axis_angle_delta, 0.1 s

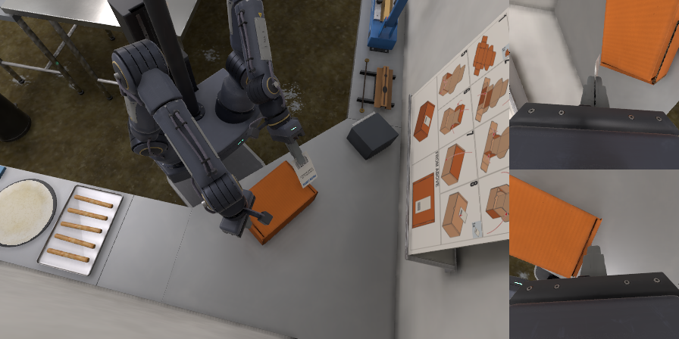R 479 -153 143, 18 10 -98, 48 -88 0, 0. L 447 76 190, 74 -4 -67, -67 4 -74, 0. Base. Camera 649 -256 948, -32 26 -91, 66 75 -2

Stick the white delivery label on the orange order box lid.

right position: 0.0 0.0 0.0
left position: 0.2 -6.0 0.2; rotation: 0.02 0.06 1.00 1.0; gripper: 0.0
base: 0.0 0.0 0.0
